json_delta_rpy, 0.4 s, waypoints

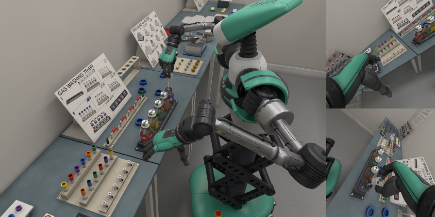R 364 -219 213, 2 0 -100, 44 90 1, 23, tips 15 28 124, 24 66 125, 6 65 125, -10 42 56, -22 42 51. L 377 432 298, -1 0 -100, -94 34 1, 96, tips 15 12 123, 21 -106 124, 4 -106 125, -13 -107 122, -28 -104 102. Base. Camera 375 967 908, 2 -79 -62, -100 -1 -2

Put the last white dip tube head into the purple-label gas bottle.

{"right": {"position": {"x": 5.0, "y": 5.0, "z": -50.0}, "rotation": {"roll": -0.2, "pitch": -0.2, "yaw": 14.3}, "grip": 0.09, "thumb": {"thumb_x": 1.0, "thumb_y": 13.5, "thumb_z": -3.5}, "index": {"index_x": -1.1, "index_y": -6.3, "index_z": -1.6}, "middle": {"middle_x": 0.6, "middle_y": -7.2, "middle_z": -2.0}, "ring": {"ring_x": 0.7, "ring_y": -0.8, "ring_z": 0.4}, "little": {"little_x": 0.7, "little_y": -0.7, "little_z": 0.7}}, "left": {"position": {"x": 0.4, "y": 0.1, "z": -0.2}, "rotation": {"roll": 0.0, "pitch": 0.0, "yaw": 0.2}}, "base": {"forward": -0.3, "left": 0.2, "turn_left": 0.0}}
